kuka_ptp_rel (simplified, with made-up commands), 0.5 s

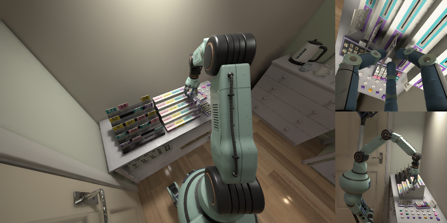R joints 27 36 84 2 57 -29, 482 -261 956, -6 0 -100, 100 1 -6, 19, tips 0 -18 147, 15 9 146, -15 9 146. Torso joints 281. Base. Head -29 52. Camera 38 174 1525, 54 -30 -79, -48 -88 0

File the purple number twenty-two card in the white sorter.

PTP_REL {A1 -1.44, A2 -5.44, A3 0.87, A4 -0.24, A5 4.51, A6 1.72}
GRIP(19.0)
